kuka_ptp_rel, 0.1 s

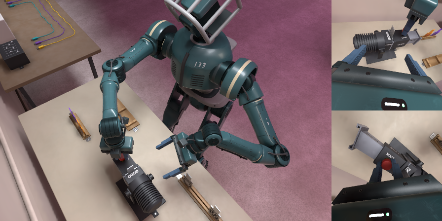R joints 94 -3 -84 49 -90 97 -166, 558 25 186, -1 0 -100, -61 79 1, 27. L joints 38 55 -26 130 -119 67 18, 479 171 221, 66 -48 -58, -59 -81 0, 109. Torso joints 379. Base. Camera 751 418 1008, -46 -39 -79, -65 76 0

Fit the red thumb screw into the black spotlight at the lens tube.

R: PTP_REL {A1 -0.03, A2 0.11, A3 0.05, A4 0.08, A5 0.01, A6 -0.25, A7 9.48}
R: GRIP(0.0)
L: PTP_REL {A1 0.04, A2 -0.06, A3 -0.05, A4 -0.05, A5 -0.03, A6 0.03, A7 -0.01}
